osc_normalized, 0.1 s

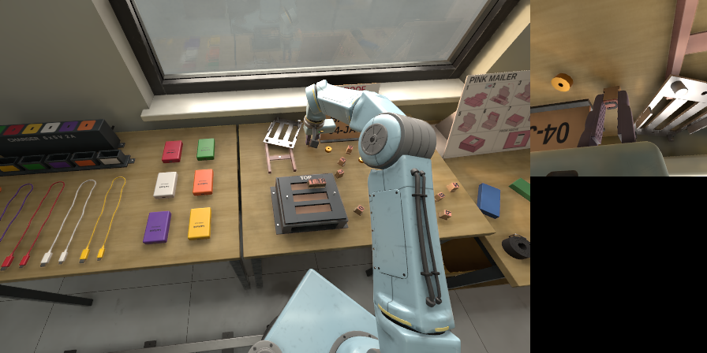R 551 457 31, 1 0 -100, -72 70 0, 18. Base. Camera -3 230 628, 45 35 -82, 62 -78 0

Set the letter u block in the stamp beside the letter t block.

[-0.019, -0.011, 0.106, 0.000, 0.000, 0.034, 0.66, 0.000, 0.000, 0.000]
